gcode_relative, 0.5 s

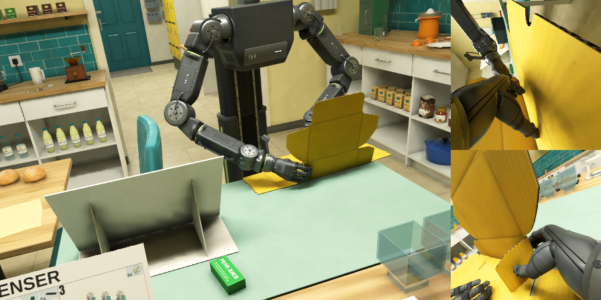R 409 -63 52, -3 93 -37, 100 1 -5, 35, tips 13 15 105, 18 64 106, 3 62 105, -11 62 102, -23 64 92. L 339 72 8, 81 5 -58, -11 99 -6, 73, tips 5 1 105, 12 -83 106, 3 -85 105, -10 -86 102, -23 -84 88. Base. Camera 1327 -800 636, -83 40 -39, 47 87 -11

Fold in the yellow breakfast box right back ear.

T1 G91 G1 X4.5 Y18.2 Z-0.9 A0.2 B0.4 C0.5 S1.1
T1 M100 (thumb) 1.5 22.6 -5.3
T1 M100 (index) 0.0 -17.3 -4.5
T1 M100 (middle) 0.0 -10.0 -1.9
T1 M100 (ring) 0.0 -8.2 0.0
T1 M100 (little) -0.2 -8.6 -0.2
T2 G91 G1 X0.0 Y0.0 Z0.0 A0.0 B0.0 C0.0 S76.6
